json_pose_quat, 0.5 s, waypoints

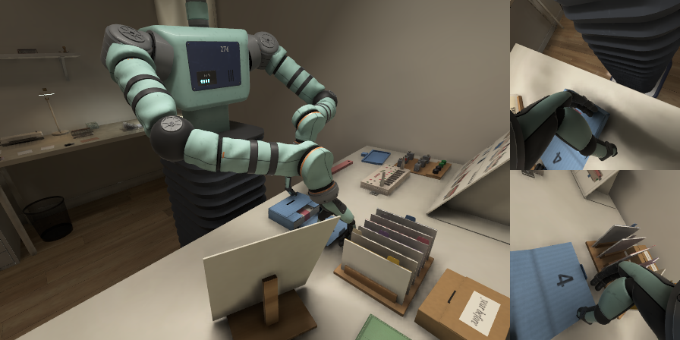R 517 -21 28, -21 -10 -97, 88 42 -24, 42, tips 13 12 104, 18 66 105, 3 66 106. L 342 93 62, 15 42 -90, 26 86 44, 60, tips 13 -3 104, 18 -76 105, 4 -76 105. Base. Camera 749 -455 422, -69 60 -41, 68 73 -6
{"right": {"position": [0.517, -0.021, 0.028], "rotation": [0.066, -0.529, -0.840, 0.099], "gripper": 0.042, "thumb": [0.013, 0.012, 0.104], "index": [0.018, 0.066, 0.105], "middle": [0.003, 0.066, 0.106]}, "left": {"position": [0.342, 0.093, 0.062], "rotation": [0.042, 0.147, 0.962, 0.224], "gripper": 0.060, "thumb": [0.013, -0.003, 0.104], "index": [0.018, -0.076, 0.105], "middle": [0.004, -0.076, 0.105]}, "base": [0.000, 0.000, 0.000]}

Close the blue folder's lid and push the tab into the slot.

{"right": {"position": [0.516, -0.037, 0.024], "rotation": [0.111, -0.522, -0.832, 0.150], "gripper": 0.048, "thumb": [0.013, 0.009, 0.104], "index": [0.018, 0.070, 0.105], "middle": [0.004, 0.070, 0.106]}, "left": {"position": [0.343, 0.095, 0.056], "rotation": [0.045, 0.148, 0.960, 0.232], "gripper": 0.062, "thumb": [0.013, -0.004, 0.104], "index": [0.018, -0.080, 0.105], "middle": [0.004, -0.075, 0.105]}}
